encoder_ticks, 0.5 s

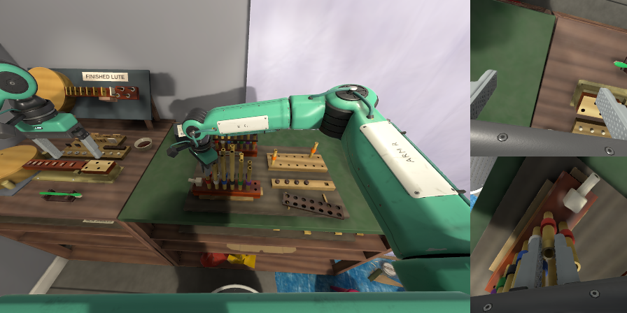R joints 98 3 -102 89 -82 79 -48, 529 109 1064, 1 1 -100, 74 67 1, 14. L joints 102 79 -85 110 98 -105 32, 480 467 1201, 0 0 -100, 0 100 0, 110. Torso joints 728. Base. Camera 136 2 1522, 72 0 -70, -1 -100 0
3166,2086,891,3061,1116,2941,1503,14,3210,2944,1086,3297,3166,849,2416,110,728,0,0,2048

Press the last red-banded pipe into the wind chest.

3158,2086,887,3058,1110,2934,1501,0,3210,2940,1085,3292,3165,848,2413,110,726,0,0,2048
